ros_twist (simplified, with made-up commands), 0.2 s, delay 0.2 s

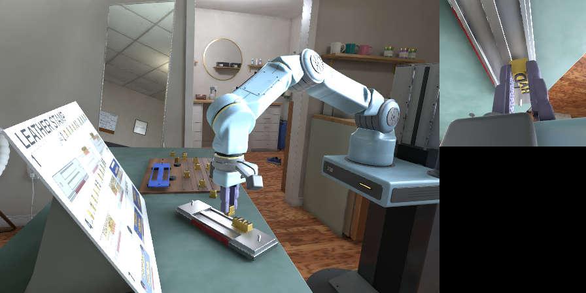R 684 281 56, 0 -1 -100, -87 -49 1, 15. Base. Camera 843 826 312, -24 -95 -21, -97 24 4

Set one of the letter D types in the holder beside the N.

twist: {linear: {x: -0.005, y: 0.013, z: -0.023}, angular: {x: 0.00, y: 0.00, z: 0.00}}
gripper: {position: 0.000}
cmd_vel: {linear: {x: 0.000, y: 0.000}, angular: {z: 0.00}}
